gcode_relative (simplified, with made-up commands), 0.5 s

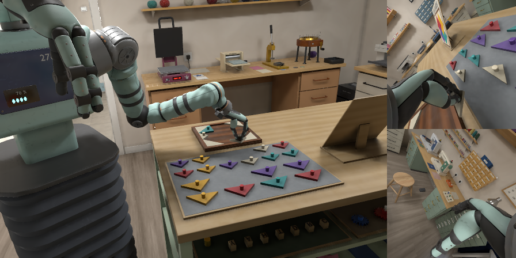R 504 -44 442, -1 0 -100, 100 0 -1, 81, tips 13 -10 103, 18 89 104, 3 90 105. L 159 605 66, 0 1 -100, -42 -91 -1, 3, tips 13 -32 104, 20 -45 105, 5 -49 106. Base. Camera 829 -135 522, -73 57 -39, 64 77 -6

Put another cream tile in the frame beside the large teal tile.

T1 G91 G1 X-0.8 Y0.2 Z0.3
T2 G91 G1 X-100.4 Y48.0 Z2.1 A0.0 B0.4 C0.4 S0.0
